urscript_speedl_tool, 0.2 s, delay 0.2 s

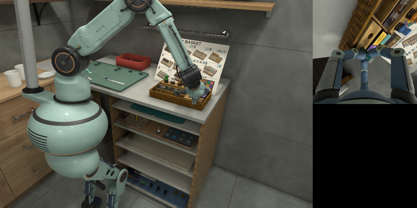R 226 493 958, 32 70 64, 28 -71 64, 11, tips 0 -6 130, 15 7 132, -16 7 132. Base. Camera 1390, 1 50 87, 100 -2 0

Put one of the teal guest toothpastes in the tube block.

speedl(in_tool([0.004, -0.004, 0.010, -0.01, 0.04, 0.04]), a=5)
rq_move(255)
set_thumb([0.000, 0.000, 0.000])
set_index([0.000, 0.000, 0.000])
set_middle([0.000, 0.000, 0.000])
set_base([0.000, 0.000, 0.00])
